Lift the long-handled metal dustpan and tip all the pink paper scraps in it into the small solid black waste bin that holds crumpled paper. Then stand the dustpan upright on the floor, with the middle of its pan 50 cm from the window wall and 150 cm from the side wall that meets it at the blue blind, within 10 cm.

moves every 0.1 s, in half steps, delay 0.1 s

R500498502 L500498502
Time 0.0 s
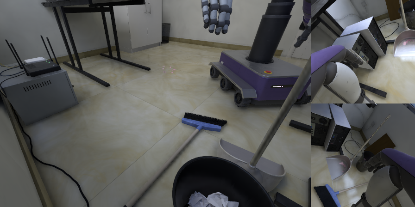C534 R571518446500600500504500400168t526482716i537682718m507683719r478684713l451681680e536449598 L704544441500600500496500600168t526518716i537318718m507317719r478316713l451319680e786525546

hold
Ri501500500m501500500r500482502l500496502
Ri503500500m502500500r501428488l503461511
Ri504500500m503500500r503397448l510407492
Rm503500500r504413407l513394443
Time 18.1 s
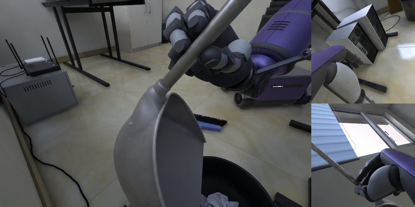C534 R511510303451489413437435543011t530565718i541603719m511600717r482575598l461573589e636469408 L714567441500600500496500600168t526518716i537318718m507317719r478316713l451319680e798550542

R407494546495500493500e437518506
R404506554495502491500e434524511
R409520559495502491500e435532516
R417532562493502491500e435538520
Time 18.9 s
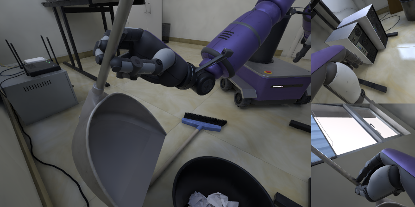C534 R477521325450487414430448549011t528565718i541603719m511601718r482575598l461573589e616477412 L714567441500600500496500600168t526518716i537318718m507317719r478316713l451319680e798550542

R454570571496504485500e462544529
R460566571496502485500e466542530
R462572572498502486500t504518493i498491497m499491497e472542529
R468576574498502486500t504519492e476542531
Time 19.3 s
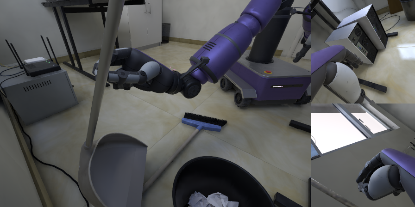C534 R466539341448489415425458551000t526581712i540596717m511596715r482575598l461573589e608486419 L714567441500600500496500600168t526518716i537318718m507317719r478316713l451319680e798550542

R478560562500502488500t500489505i501503503m500502504r500495518l502495516
R488524533t500491505i502502502m501501503
R497502508503502496500i502500502m501500503
R502496498t500499502i501496501m501496501
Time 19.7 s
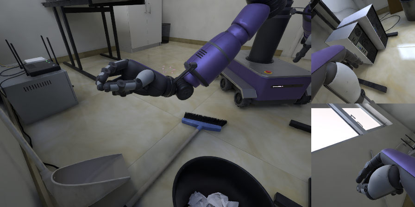C534 R463547349448491415423462552000t526572717i542598719m511596719r482570615l463568604e606491422 L714567441500600500496500600168t526518716i537318718m507317719r478316713l451319680e798550542

Ri500495500m500495500
R500496502500500500500t501501499m500499499
Rt502514495i498493497m499493497r500501497l501501497
Rt503528489i497487495m499487493r500500495l501501495
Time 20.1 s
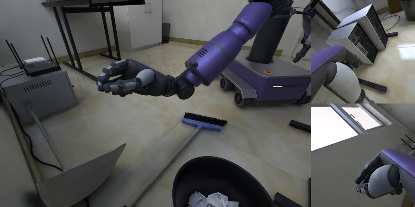C534 R463547349447491415423463552000t526573717i542593719m511593719r482570616l463568605e607490421 L714567441500600500496500600168t526518716i537318718m507317719r478316713l451319680e798550542

Rt504534486i496484494m498483492r500500495
Rt503526490i497488495m499488494r500500495l501501496
Rt503518493i498492497m499492496r500501495l501501496
Rt502511496i499496498m500495498r500501495l501501496
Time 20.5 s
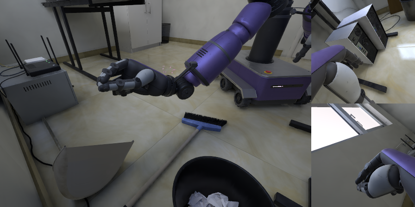C534 R463547349447491415423463552000t526577716i541591719m511591718r483571608l463570598e607490421 L714567441500600500496500600168t526518716i537318718m507317719r478316713l451319680e798550542

Rt501504498i500499500m499499500r500501495l500501496
Rt501498500i501502501m499502501r500501495l500501496
Rr500501495l500501496
Ri500501500m500501500r500502497l500501498
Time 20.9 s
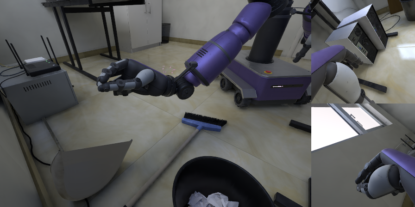C534 R463547349447491415423463552000t527575716i542593720m510592719r483571603l462571593e607490421 L714567441500600500496500600168t526518716i537318718m507317719r478316713l451319680e798550542

Rr500502501l500500501
Rt502514495i498494497m500493497r500501503l500499503
Rt503526490i497487495m499487494r500500502l500499502
Rt503528488i497486494m499487493r500501496l500501497
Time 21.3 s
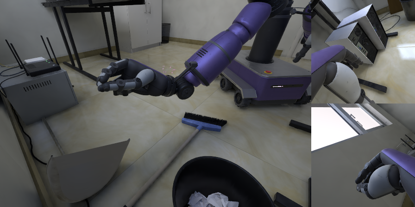C534 R463547349447491415423463552000t527577716i542592719m510591718r483573604l462571594e607490421 L714567441500600500496500600168t526518716i537318718m507317719r478316713l451319680e798550542

Rt503519492i498491497m500491496
Rt502512495i498494498m501495498r500501496l500501496
Rt501504498i499498500m501499500r500501496l500501497
Rt499498500i500501500m500502501r500501496l500501497
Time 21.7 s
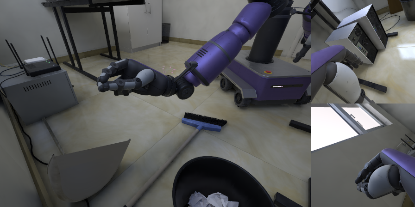C534 R463547349447491415423463552000t527577715i542593719m510590718r483574599l461572590e607490421 L714567441500600500496500600168t526518716i537318718m507317719r478316713l451319680e798550542

Rt499496500i500502500m500503501r499502498l500501498
Ri500502500r500501501l500500501 L500496498
Rt500491501i501507501m500508501r500499503l500500504 L500490488494500499500
Rt500480502i501517501m500518501r501497510l502495507 L501482474488500500500
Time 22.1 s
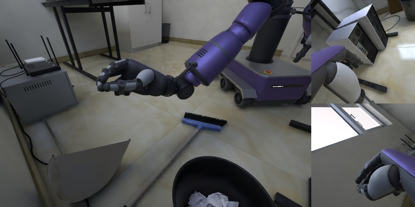C534 R463547349447491415423463552000t527573715i542595719m510593719r483575597l460573588e607490421 L714566441500600500496500600168t526518716i537318718m507317719r478316713l451319680e798550542

Rt500473501i500525501m500523500r500498511l501497509 L503474464484500500500
Rt500478501i499518500m500519500r500498509l501497511 L504470458480500499500
Rt500489500l501499508 L500464456478500499500
Rm501503500r499500504l501498505 L500460454476500499500
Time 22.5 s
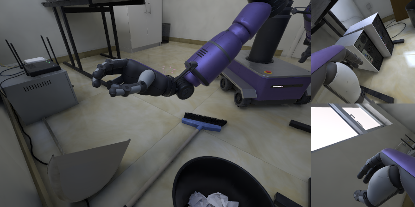C534 R463547349447491415423463552046t527546717i542619720m510618720r484572609l462569600e607490421 L714561432501599487496513599168t526518716i537318718m507317719r478316713l451319680e800550538

Rr499500504l501500502 L502458454476500501500
Ri500499500l501500502 L502456454476500501500
Rt500501501m500499500r500499503 L504456458478500501500
L503458464480502499500
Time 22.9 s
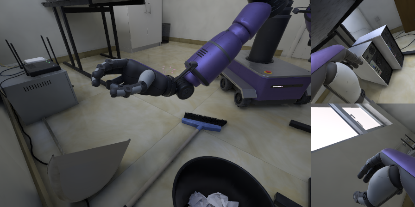C534 R463547349447491415423463552047t527545717i542618720m511619720r483571614l463568604e607490421 L715550419502595468496532595168t526518716i537318718m507317719r478316713l451319680e804550531

Rr500499502 L502464470482502500500
Ri499500500 L501470478484500500500
L499482490
hold
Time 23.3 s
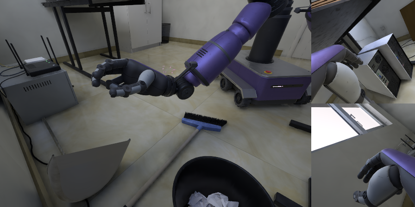C534 R463547349447491415423463552046t527546718i542618720m511618720r483570615l463568605e607490421 L715544413502591459496542591168t526518716i537318718m507317719r478316713l451319680e806550528

L500498500
hold
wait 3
L499498504
hold
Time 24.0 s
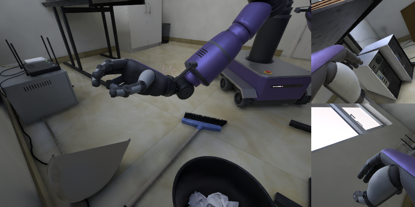C534 R463547349447491415423463552046t527546718i541618720m511618720r483570615l463568605e607490421 L715544413502591458496542591168t526518716i537318718m507317719r478316713l451319680e806550528

hold
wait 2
R500500502
R498502502500498498500
R494506503501498496500
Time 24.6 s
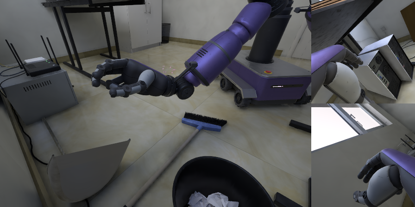C534 R463547349447491415423463552046t527546718i541618720m511618720r483570615l463568605e607491422 L715544413502591458496542591168t526518716i537318718m507317719r478316713l451319680e806550528

R490510501503496494500e494520515
R488516500505496493500e498524518
R486520502505496491500e498524516
R484522502506496489500e500524516
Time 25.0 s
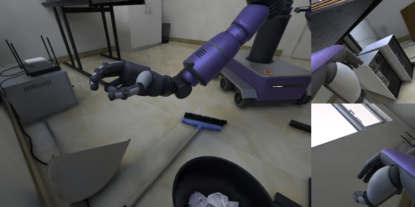C534 R461551349450495414420465548046t527546718i541618720m511618720r483570615l463568605e607493423 L715544413502591458496542591168t526518716i537318718m507317719r478316713l451319680e806550528

R481526504508496487500e502526516
R479528503510498485500e502524516
R479530505510498485500e504522519
R481532506510500483500e506526519
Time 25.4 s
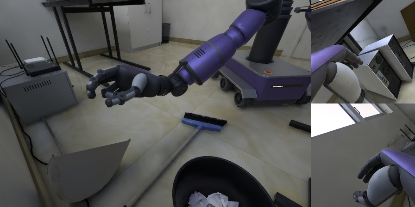C534 R457557349453503412415470544046t527546718i541618720m511618720r483570615l463568605e608497426 L715544413502591458496542591168t526518716i537318718m507317719r478316713l451319680e806550528

R481534506513500482500e508528519
R483534506513502482500e510526519
R483532510513504482500e508526517
R487532510513504482500e510526517
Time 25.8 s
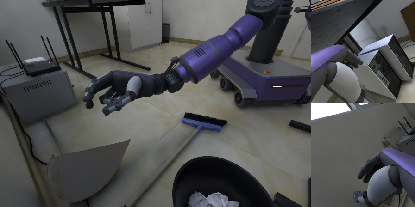C534 R452566349456517412411480541046t527546718i541618720m511618720r483570615l463568605e612505431 L715544413502591458496542591168t526518716i537318718m507317719r478316713l451319680e806550528

R490530511513506482500e511524520
R494526513513508482500e511522520
R498520516512510483500e514518516
R504518519512512485500e517516512
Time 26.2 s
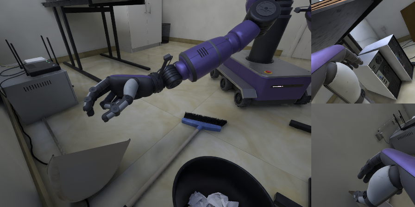C534 R449574351456531416410490543046t527546718i541618720m511618720r483570615l463568605e616512437 L715543413502591458496542591168t526518716i537318718m507317719r478316713l451319680e806550528

R510514519510512485500e518516513
R513508522508512487500e518518515
R516504518508512487500e515522522
R522506515508512487500e514530530
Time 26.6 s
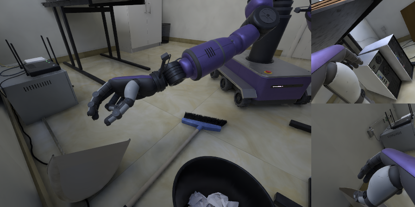C534 R450580353453540422413495550046t527546718i541618720m511618720r483570615l463568605e619516440 L715544413502591458496542591168t526518716i537318718m507317719r478316713l451319680e806550528

R524502517506512489500e514528530
R526504514505510491500e508526529
R529508510505510493500e506526531
R531504512505512495500e504526531
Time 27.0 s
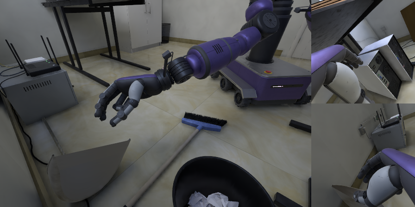C534 R455584356450549429419501558046t527546718i541618720m511618720r483570615l463568605e624520444 L715544413502591458496542591168t526518716i537318718m507317719r478316713l451319680e806550528

R531504512504510497500e502524531
R531504508503508496500e500522528
R529502510503508496500e499522526
R527500508500508498500e499518524
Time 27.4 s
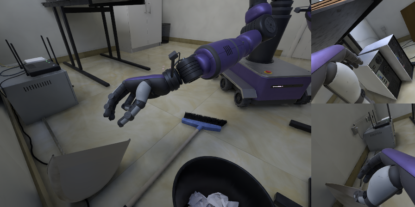C534 R462586358446554436424502565046t527546718i541618720m511618720r483570615l463568605e627524449 L715544413502591458496542591168t526518716i537318718m507317719r478316713l451319680e806550528

R523500507500506500500e497514520
R519500507500504500500e494512515
R515498506502502498500e492510513
R512498504500502498500
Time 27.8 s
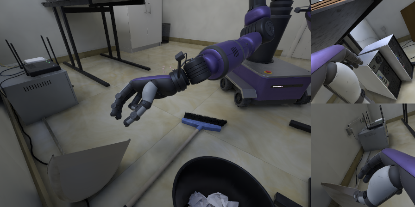C534 R467587360443556440429502570046t527546718i541618720m511618720r483570615l463568605e629527453 L715544413502591458496542591168t526518716i537318718m507317719r478316713l451319680e806550528

R506496503
hold
hold
hold
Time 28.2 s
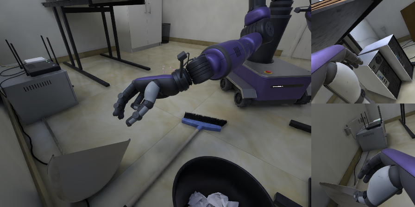C534 R469587361442556441430503571046t527546718i541618720m511618720r483570615l463568605e630528453 L715544413502591458496542591168t526518716i537318718m507317719r478316713l451319680e806550528

hold
hold
R500498500
hold
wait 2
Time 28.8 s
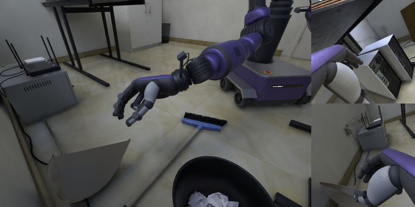C534 R469587361442556441430503571046t527546718i541618720m511618720r483570615l463568605e630528453 L715544413502591458496542591168t526518716i537318718m507317719r478316713l451319680e806550528

hold
R500508502e478520517 L500510502e500508502
R499526504502500500500e468546528 L499526504e495524509
R499550510e468566530 L499546504e492540515
R499558506e470570528 L500554502500500500500e494546517
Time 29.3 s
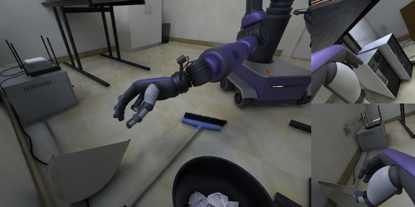C534 R469591361442557442430502571046t527546718i541618720m511618720r483570615l463568605e628532456 L715548414502591459496541591168t526518716i537318718m507317719r478316713l451319680e806552529

R500552502e475564523 L500552502e496544516
R500542500e480556515 L500546502e497542510
R500536502e485554508 L500538502e493540507
R500536502e487552506 L500538502e491542507
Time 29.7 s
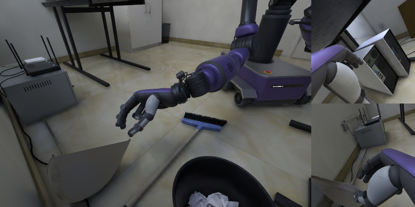C534 R469604362442557442430502571046t527546718i541618720m511618720r483570615l463568605e624549461 L715560414502591459496541591168t526518716i537318718m507317719r478316713l451319680e804564534

R500536500e487552504 L500538500e491542505
R500532498e490550503 L500534498e491542505
R501518496e492548499 L500522498e485540504
R501502494e492532497 L500508498498500500500e486528502
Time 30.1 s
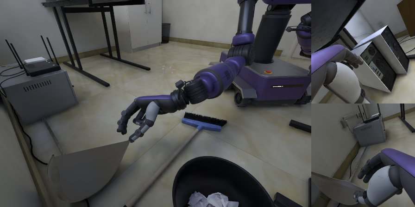C534 R469611361442557441430502571046t527546718i541618720m511618720r483570615l463568605e624557462 L715567414502591459496541591168t526518716i537318718m507317719r478316713l451319680e802571536

R499494496498500500500 L500498498
R499492496
hold
hold
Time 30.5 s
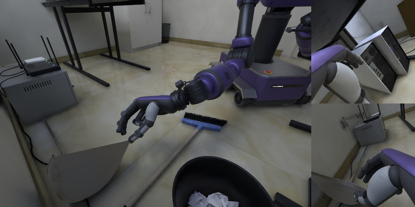C534 R469610360442556441430503571046t527546718i541618720m511618720r483570615l463568605e623561462 L715567413502591458497542591168t526518716i537318718m507317719r478316713l451319680e800574537

R493510495
R484516484500498502500t499505500i500494500m500495500
R475526476t499506500m500494500 L500500502
R473528474t500506500i500493500m500494500
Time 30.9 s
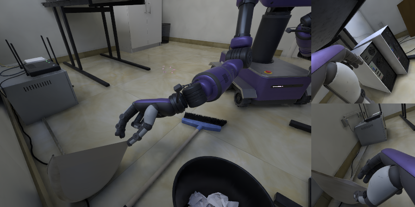C534 R466613358442556441429502571041t526548718i541615720m511615720r483570615l463568605e621561461 L715567413502591458496542591168t526518716i537318718m507317719r478316713l451319680e800574537

R471528472t500506500i500493500m500494500
R473524474t500505500i500493500m500494500
R478520481t500505500i500493500m500494500
R486514486t500505499i500493499m500494499
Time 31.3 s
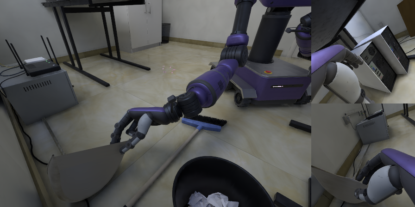C534 R460620351442555441429502571024t526556718i541605720m511607720r483570615l463568605e609556456 L715567413502591458496542591168t526518716i537318718m507317719r478316713l451319680e801574537

R493504493t500505499i500493499m500494499
R498500500t500505500i500494500m500495500
Ri500495500m500496500
Rt500503500i500495500m500496500
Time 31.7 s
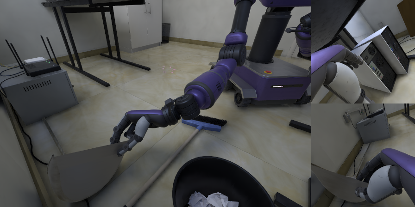C534 R459621350442556440429502571011t527562718i541598720m511600719r483570615l463568605e607555455 L715567413502591458496542591168t526518716i537318718m507317719r478316713l451319680e800574537

Rt500505500i500494500m500495500
Rt500505500i500495500m500495500
Rt500501500m500495500
Rt500502500m500500499
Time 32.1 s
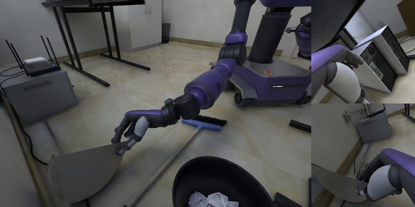C534 R459621350442556440429502571002t527565718i541592720m511594719r483570615l463568605e607555455 L715567413502591458496542591168t526518716i537318718m507317719r478316713l451319680e800574537

Rt500509497i499496498m500498498r500500498l500500498
Rt502522493i498490496m499492496r500500495l501500495
Rt503534486i496485493m499486493r500500495l501501495
Rt503533487i496484493r500500495l502501496
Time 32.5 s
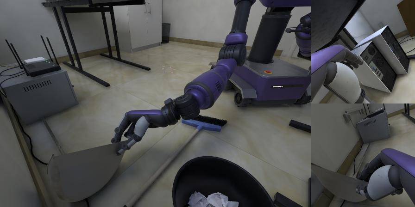C534 R459621350442556440429502571000t527568717i541590719m510592717r483570612l463568601e607555455 L715567413502591458496542591168t526518716i537318718m507317719r478316713l451319680e800574537

Ri496483493m499487494r500501495l501501496
Rr500501495l501501496
Rr500501495l500501496
Rr499501495l500501496
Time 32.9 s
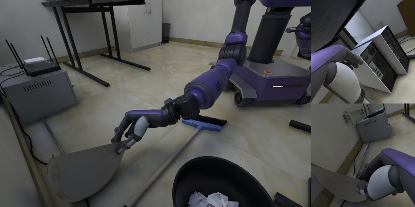C534 R459621351442556441429502571000t527569717i542590719m510591717r483571606l463570596e607555455 L715567413502591458496542591168t526518716i537318718m507317719r478316713l451319680e800574537

R502496500
R504490501503498496500r499501496l500501496
R508482501505498495500
R510472501509496491500r500502497l500501497
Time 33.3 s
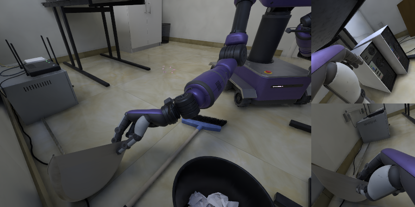C534 R459620351444558441429502570000t527569717i542590719m510591718r483572600l462572591e609555454 L715567413502591458496542591168t526518716i537318718m507317719r478316713l451319680e800574537

R512468504512496489500
R509460507514494488500m499487493r500503498l500501499
R511458508516492486500
R511458508518492484500
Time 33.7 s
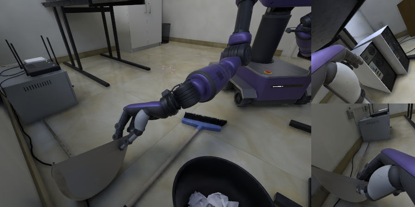C534 R463614352453570445426502567000t526569717i542590719m510591717r483574598l461573589e613554451 L715567413502591458496542591168t526518716i537318718m507317719r478316713l451319680e800574537

R511458508518492484500
R509454509516490486500
R507448509516490486500
R507440511516492484500
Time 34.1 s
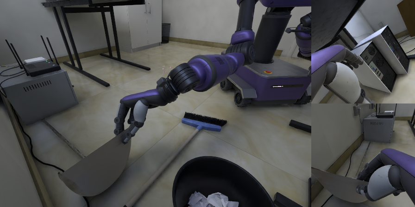C534 R466606354466582453421503561000t526569717i542589719m510591717r483575598l461573589e613551446 L715567413502591458496542591168t526518716i537318718m507317719r478316713l451319680e800574537

R507430509518492484500
R507424511518492484500
R508426513516494484500t506533487r499501499
R508426517514496484500
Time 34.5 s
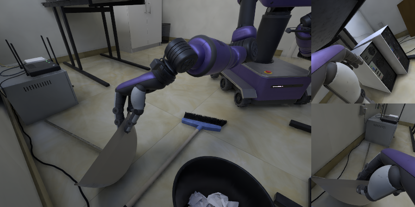C534 R469593357479591463418504557000t525569717i542589718m510592718r483575598l461573589e609544439 L715567413502591458496542591168t526518716i537318718m507317719r478316713l451319680e800574537

R507426521514496486500
R507426525512496487500
R506428529512500487500
R502430533512502487500
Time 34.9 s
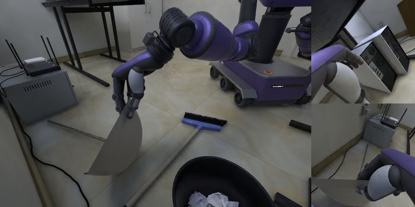C534 R472579363489595471417507556000t525569717i542588718m510592718r482575598l461573589e606538433 L715567413502591458496542591168t526518716i537318718m507317719r478316713l451319680e800574537

R502432533512502487500
R501434534512504487500t507532487m499484492l501500500
R501434536510506487500
R499432540510506487500
